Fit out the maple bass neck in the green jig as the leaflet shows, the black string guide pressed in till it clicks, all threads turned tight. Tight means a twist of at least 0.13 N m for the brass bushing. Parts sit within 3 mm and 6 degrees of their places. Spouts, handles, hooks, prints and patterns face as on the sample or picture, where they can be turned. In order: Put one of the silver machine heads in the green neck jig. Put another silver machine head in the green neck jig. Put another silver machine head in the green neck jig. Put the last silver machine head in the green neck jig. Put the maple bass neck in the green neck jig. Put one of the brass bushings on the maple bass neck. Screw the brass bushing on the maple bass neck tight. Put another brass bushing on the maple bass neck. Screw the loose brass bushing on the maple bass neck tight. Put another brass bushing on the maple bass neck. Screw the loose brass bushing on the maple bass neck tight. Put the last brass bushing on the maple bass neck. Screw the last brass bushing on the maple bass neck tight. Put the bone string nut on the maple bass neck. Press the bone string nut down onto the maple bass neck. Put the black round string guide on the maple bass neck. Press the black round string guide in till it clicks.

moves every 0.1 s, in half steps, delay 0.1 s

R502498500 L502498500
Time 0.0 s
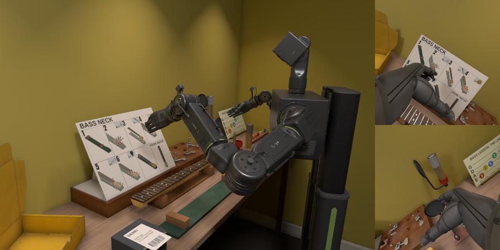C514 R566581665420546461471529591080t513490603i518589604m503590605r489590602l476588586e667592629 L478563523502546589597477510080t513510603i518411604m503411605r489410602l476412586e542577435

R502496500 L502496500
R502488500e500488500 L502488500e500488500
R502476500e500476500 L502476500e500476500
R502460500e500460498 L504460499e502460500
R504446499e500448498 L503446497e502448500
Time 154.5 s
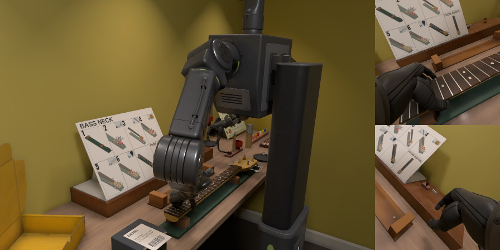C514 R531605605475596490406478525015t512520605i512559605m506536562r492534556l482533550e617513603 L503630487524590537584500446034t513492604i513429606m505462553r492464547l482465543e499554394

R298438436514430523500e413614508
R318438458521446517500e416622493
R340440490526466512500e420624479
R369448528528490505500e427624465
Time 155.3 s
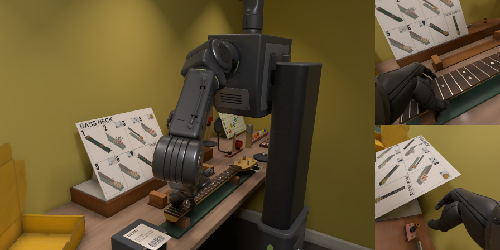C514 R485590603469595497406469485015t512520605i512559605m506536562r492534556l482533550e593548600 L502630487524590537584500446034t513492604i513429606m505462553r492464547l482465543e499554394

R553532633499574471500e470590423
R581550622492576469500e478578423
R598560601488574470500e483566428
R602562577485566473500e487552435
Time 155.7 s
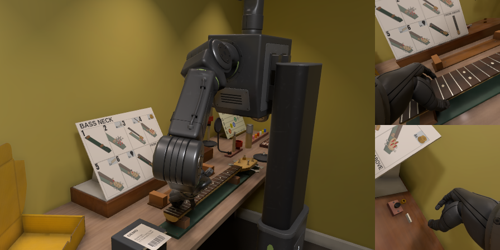C514 R489593623483598506403482518015t512520605i512559605m506536562r492534556l482533550e587562589 L503630487524590537584500446034t513492604i513429606m505462553r492464547l482465543e499554394

R593556555486554477500e490540447
R573544535489540480500e492528463
R548528519493526487500e494518477
hold
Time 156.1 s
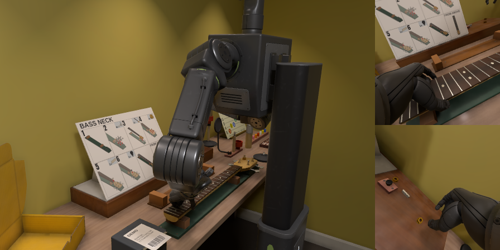C514 R505603634498600501413498549015t512520605i512559605m506536562r492534556l482533550e586569580 L503630487524590537584500446034t513492604i513429606m505462553r492464547l482465543e499554394

R511504501499506496500
hold
hold
hold
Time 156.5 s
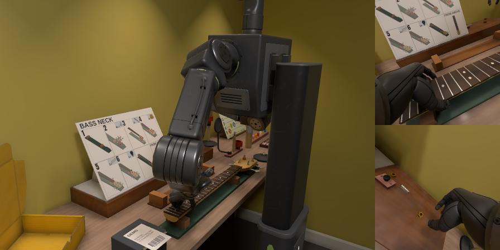C514 R507604635500600500415500553015t512520605i512559605m506536562r492534556l482533550e586570579 L503630487524590537584500446034t513492604i513429606m505462553r492464547l482465543e499554394

hold
hold
hold
R504498499
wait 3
R498514500t500499500i500501500
R491530504
R486552510
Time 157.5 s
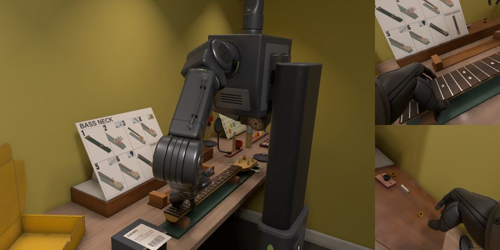C514 R507604635500600500415500553015t512520605i512560605m506536562r492534556l482533550e586570579 L503630487524590537584500446034t513492604i513429606m505462553r492464547l482465543e499554394

R481564513
R481566513
R484556510
R489536507
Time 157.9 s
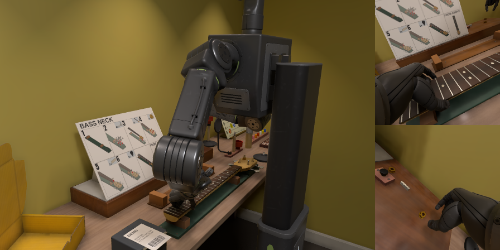C514 R505613637500600499415500553017t512519605i512560605m506536562r492534556l482533550e582570578 L503630487524590537584500446034t513492604i513429606m505462553r492464547l482465543e499554394

hold
R500506500
hold
hold
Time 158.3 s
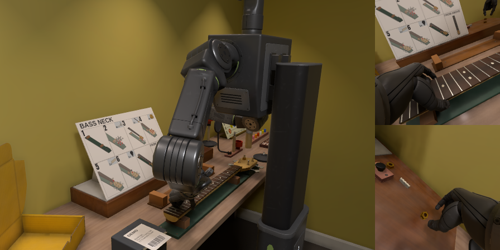C514 R503618638500600500415500553017t512519605i512560605m506536562r492534556l482533550e580571578 L503630487524590537584500446034t513492604i513429606m505462553r492464547l482465543e499554394

hold
R497510497502498500500
R493520496
R490532494502496500500
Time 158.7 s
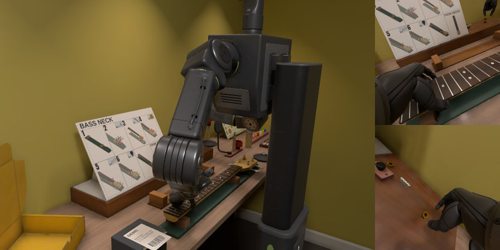C514 R503618638500600500415500553017t512519605i512560605m506536562r492534556l482533550e580571578 L503630487524590537584500446034t513492604i513429606m505462553r492464547l482465543e499554394

R490536494
R493534496
R495532497500498502500
R500528498
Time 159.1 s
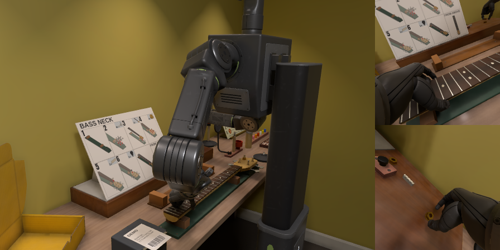C514 R501624637501600500414500552017t512519605i512560605m506536562r492534556l482533550e577571578 L502630487524590537584500446034t513492604i513429606m505462553r492464547l482465543e499554394

R501524498
R501516498500500500500
hold
hold
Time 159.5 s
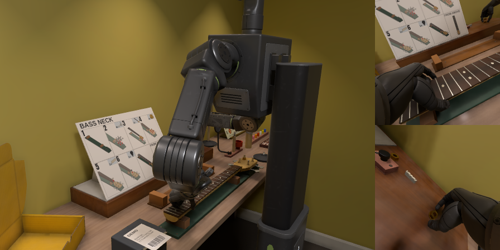C514 R501628637500600500414500551017t512519605i512560605m506536562r492534556l482533550e576571577 L503630487524590537584500446034t513492604i513429606m505462553r492464547l482465543e499554394

hold
R502500500
hold
Rt500504500i500498500
Rt500506500i500495500
hold
Rt500506499i500495500
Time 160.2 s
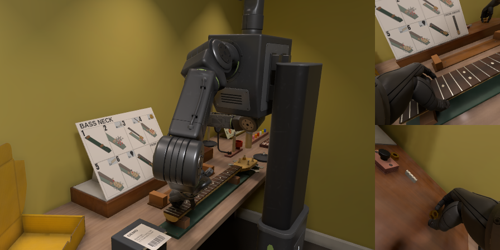C514 R501628637500600500414500551013t512522605i513558605m506536562r492534556l482533550e576571577 L503630487524590537584500446034t513492604i513429606m505462553r492464547l482465543e499554394

Rt500506499i500495500
Rt500505500i500495500
Rt500502500i500497500
Rt501503499i501495499r500500499
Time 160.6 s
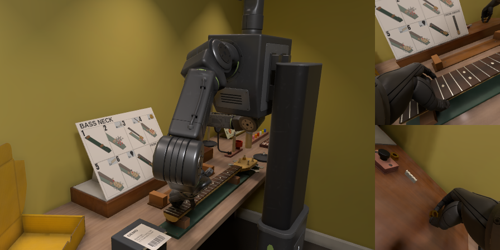C514 R501628637500600500414500551007t512526605i513554606m506536562r492534556l482533550e576571577 L502630487524590537584500446034t513492604i513429606m505462553r492464547l482465543e499554394

Rt501508497i501491497m500500498r500500498l500500498
Rt502511496i502488496m500500497r500500497
hold
Rt501512497i502489497m500500497r500500498l501500498
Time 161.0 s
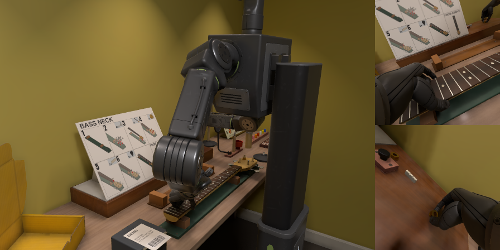C514 R501628637500600500414500551005t512527604i513552605m506536560r492534553l482533548e576571577 L502630487524590537584500446034t513492604i513429606m505462553r492464547l482465543e499554394

Rt501511497m500500497r500500498
Rr500500498l500500498
Ri502488496m500500497r500500498l500500498
hold
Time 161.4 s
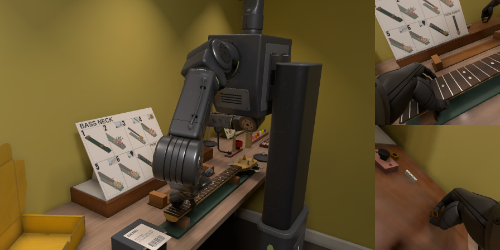C514 R501628637500600501414500551004t512527604i513553605m506536557r492534551l483533546e576571577 L503630487524590537584500446034t513492604i513429606m505462553r492464547l482465543e499554394

Rt502511497m500500497r500500498l500500498
R501496498
R505482497
R513464495500504500500i501489496m500501499r499501499l500501499
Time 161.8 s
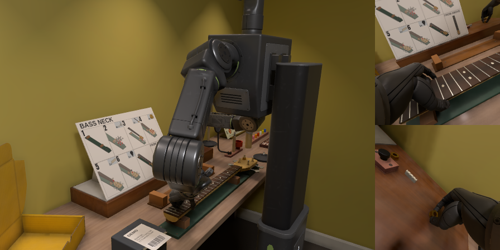C514 R501628637500600500414500551005t512527604i514552605m506536554r492533549l482533544e576571577 L502630487524590537584500446034t513492604i513429606m505462553r492464547l482465543e499554394

R536454487500512500500
R562452478500522500500
R594462465500532500500
R621470456500542500500t503512496r500501499l500501499
